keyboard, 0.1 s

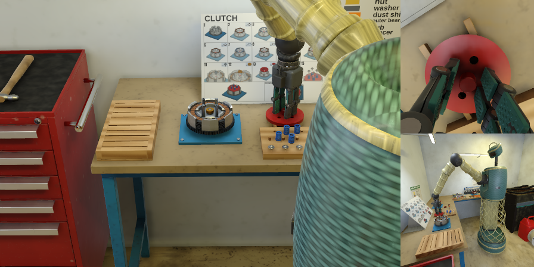R 244 853 1507, -1 100 0, 69 0 -72, 34. Base. Camera 895, -1 53 85, 100 3 0

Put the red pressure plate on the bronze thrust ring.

> x34
